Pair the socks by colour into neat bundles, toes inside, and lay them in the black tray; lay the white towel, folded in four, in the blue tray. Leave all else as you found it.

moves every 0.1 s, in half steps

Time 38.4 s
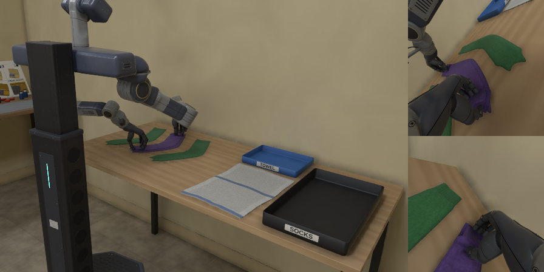C519 R464661743501600502515498599038t515519624i521573625m504573626r487572621l472574609e479605639 L418661680502600501410502456027t516467622i521426624m504424624r488426622l473424609e319618695

Rt501512498i500491499m500495499 Lt501495499i500505500m500504500r500502500l500502500
Rt500508499i500494499r500496500l500496500 Lt500501501i500502500r500504500l500504500
Rt500503500m500497500r500497500l500496500 Lt500505502l500504500
R500500498t500499500r500496500l500496500 Lt499506503i500499501r500503500l500503500
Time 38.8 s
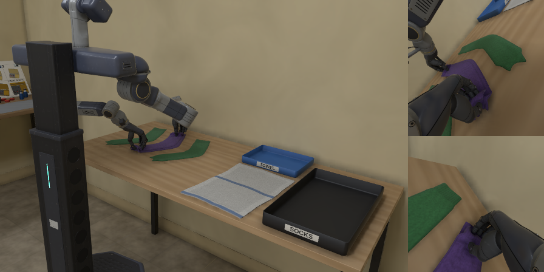C519 R464661743501600502515498599023t516528623i521565624m504568625r488565621l472567609e479605639 L418661681502600501410502456020t516464621i521429624m504428624r488429622l472427609e319618695

Rt500498501i500500501 Lt499506502m500500501l500502500
Rt500497501l500498500 L498500498r500502500
R500500498t499497501r500499500 Lm500501501l500502500
Rm500499501r500498500l501498500 Lt500502501
Rm500498501 Li500499500r500501500
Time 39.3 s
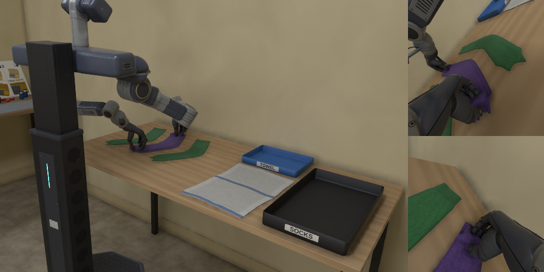C519 R464661743501600502515498599024t516526624i521565625m504566625r488561621l472563609e479605639 L418661680502600501410502456027t515470624i521428625m504428625r488432622l472430609e319618695

R498496498r500498500l500498500 L498496498
R498486498i500499500 L498486498r500501500l500501500
R500468498t500499501r500499500 L498470498
R502450498m500499500r500499500l500499500e513474507 L500450498e513484517
